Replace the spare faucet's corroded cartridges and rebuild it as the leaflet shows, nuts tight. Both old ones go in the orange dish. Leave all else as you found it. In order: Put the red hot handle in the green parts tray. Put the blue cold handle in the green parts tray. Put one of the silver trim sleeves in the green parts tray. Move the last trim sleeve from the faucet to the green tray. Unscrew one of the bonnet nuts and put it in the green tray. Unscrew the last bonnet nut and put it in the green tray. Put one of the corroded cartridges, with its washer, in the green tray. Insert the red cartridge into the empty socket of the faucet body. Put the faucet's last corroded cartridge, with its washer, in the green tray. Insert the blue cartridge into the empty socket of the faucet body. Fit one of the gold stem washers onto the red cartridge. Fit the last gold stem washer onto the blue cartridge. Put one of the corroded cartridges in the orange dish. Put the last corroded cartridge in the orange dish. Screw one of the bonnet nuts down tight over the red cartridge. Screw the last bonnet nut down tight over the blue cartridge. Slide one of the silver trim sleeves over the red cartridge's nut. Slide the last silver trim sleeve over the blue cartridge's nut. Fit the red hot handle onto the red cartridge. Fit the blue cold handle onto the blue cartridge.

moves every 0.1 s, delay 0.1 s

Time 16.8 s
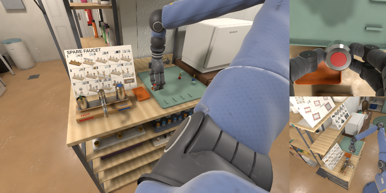C537 R519610420500600499538499407038t500468676i515528677m485529677e608486371 E444537

R515532505
R505524501
R501515499
R500506498
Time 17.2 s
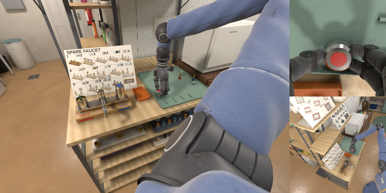C537 R525622423500600499538500407038t500468676i515528677m485529677e611491371 E444537

hold
hold
Rt500515496i500488497m500489497
R500499499500501500500t500506499i500495499m500496499
Rt500499500i500501500m500501500
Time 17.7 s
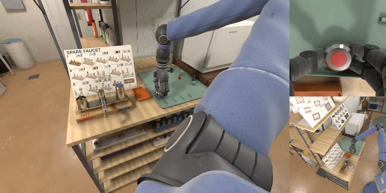C537 R525623423500600500538500407038t500468676i515528677m485529677e611492372 E444537

R500498498t500498500i500502500m500502500
R500497498t500497500i500503500m500503500
R500494499t500496500i500504500m500504500
R500486499t500491500i500511500m500510500
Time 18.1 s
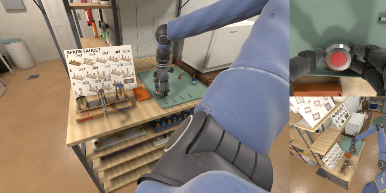C537 R525623423500600500537500407043t500466676i515531678m485531678e611492372 E444537

R499476498t500493500i500509500m500508500
R495468496
R489464494
R477467489500499500500
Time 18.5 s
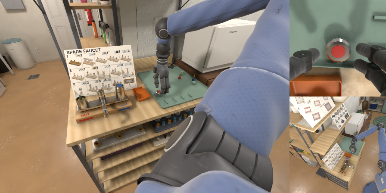C537 R524614422500600500537500407059t500458676i515540678m485540678e612487369 E444537

R464471485
R458475482
R455477481
R455478480
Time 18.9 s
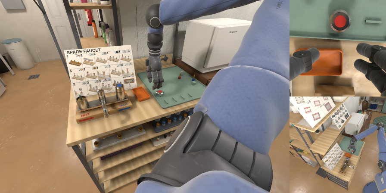C537 R511602417500600501538501407060t500458676i515541678m485540678e606484371 E444537

R456478481e470487512
R456478481
R455478481499499501500
R455478480499499501500
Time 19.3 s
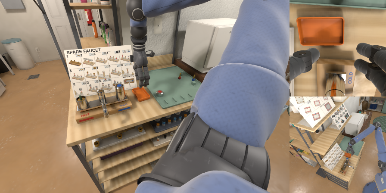C537 R492593409501600501538501407060t500458676i515541678m485540678e592477376 E444537

R456478481
R459480483
R464485485
R476498489
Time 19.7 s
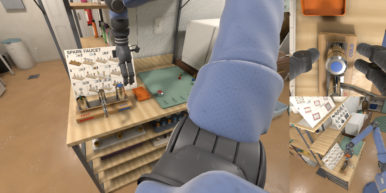C537 R473585401501600501538500408060t500458676i515541678m485540678e576467377 E444537

R487509493
R495509497
hold
hold
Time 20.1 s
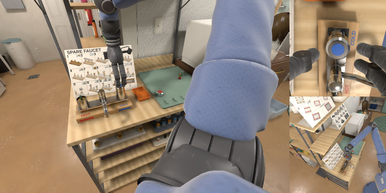C537 R466587399501600500538500408060t500458676i515541678m485540678e569466379 E444537

R500498498
R500500498
R500508499
R501517499
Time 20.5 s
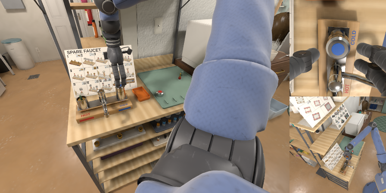C537 R466587398500600500538500408060t500458676i515541678m485540678e570467379 E444537

R501521499
R501519498
R501510498
hold
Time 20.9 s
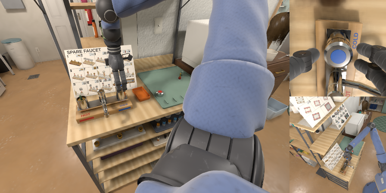C537 R466595398500600500538500408060t500458676i515541678m485540678e568470382 E444537

hold
hold
Rt500504500i500496500m500496500
Ri500495500
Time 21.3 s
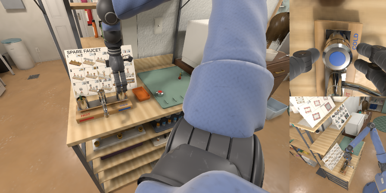C537 R466596398500600500538500408060t500458676i515541678m485540678e568471383 E444537

R500499499t500505500m500496500
Rt500504500i500495500m500496500
R500498499t500504500i500495500m500496500
Rt500504500m500496500
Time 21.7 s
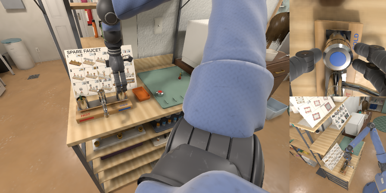C537 R466596398500600500538500408051t500463676i515536678m485536678e568471383 E444537

Rt500504500i500495500m500496500
Rt500501500i500496500m500496500
Rt500499500i500496500m500496500
Ri500500501m500496500
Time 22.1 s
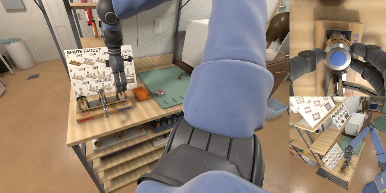C537 R466596399500600500538500408043t500466676i515531678m485532678e568471383 E444537

Ri500501500m500496500
Ri500499500m500501500
Rt500508498i500493498m500495499
Rt500515496i500488497m500490497
Rt500520494i500484495m500485495
R500495498m500486496
R500491498t500519495i500485496m500486496
R500488498
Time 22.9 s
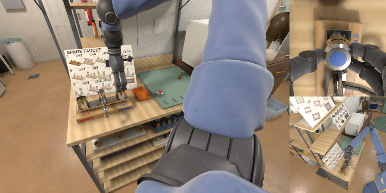C537 R466595398500600500538500408038t500467676i515528678m485528677e568470383 E444537

R500489498
R500493499
hold
hold
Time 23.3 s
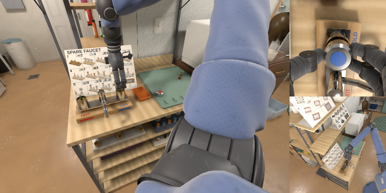C537 R466592399500600500538500408038t500468676i515528678m485528677e569469382 E444537

hold
R501487499
R503478501
R510482507
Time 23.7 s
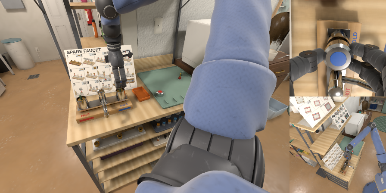C537 R466589399500600500538500408038t500468676i515528678m485528677e569468380 E444537

R519494515
R527505524
R532513530
R535518531
